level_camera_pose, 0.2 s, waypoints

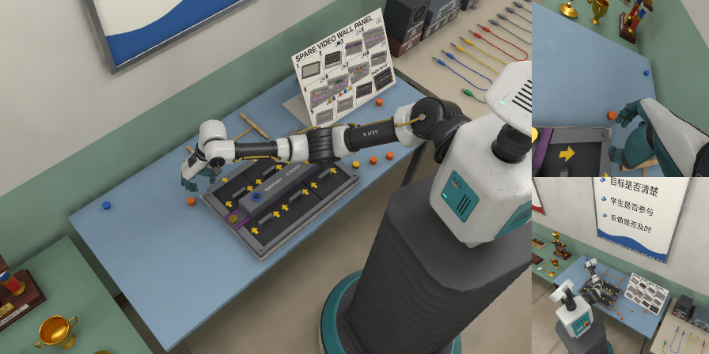R -208 1277 854, 23 97 8, -95 24 -22, 42, tips 14 18 124, 24 75 125, 6 75 125, -10 40 66, -22 39 60. Base. Camera 1367, -1 82 57, 100 1 0
R448819463523597508405524478042t500500500i500500500m500500500r500500500l500500500 B500500500

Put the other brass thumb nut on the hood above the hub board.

R446820467515598510411518458042t500499500i501501500
